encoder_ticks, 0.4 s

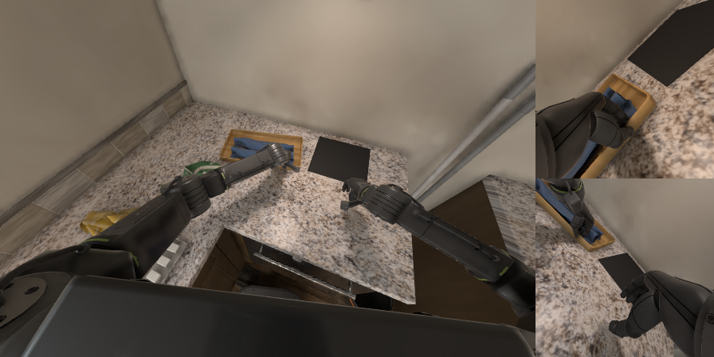R joints 22 61 -46 129 19 -69 62, 451 -229 1017, 10 0 -100, 100 0 10, 39, tips 12 14 105, 18 66 105, 3 65 105, -10 66 102, -23 68 92. L joints 52 8 -70 62 24 -51 45, 626 -19 937, 5 -1 -100, -96 27 -5, 0, tips 15 -37 102, 17 -49 105, 4 -47 104, -11 -45 102, -24 -47 92. Torso joints 882. Base. Head 6 54. Camera 126 5 1542, 58 6 -81, 10 -100 0
2293,2738,1521,3519,2263,1262,2756,39,12,14,105,18,66,105,3,65,105,-10,66,102,-23,68,92,2644,2139,1252,2750,2318,1462,2558,0,15,-37,102,17,-49,105,4,-47,104,-11,-45,102,-24,-47,92,882,0,0,2048,2113,2666

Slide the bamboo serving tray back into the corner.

2293,2738,1521,3519,2263,1262,2756,40,12,13,105,18,66,105,3,66,105,-10,66,102,-23,68,92,2661,2162,1261,2709,2392,1512,2465,0,14,-62,87,17,-30,96,4,-40,101,-10,-41,100,-23,-47,92,882,0,0,2048,2113,2666
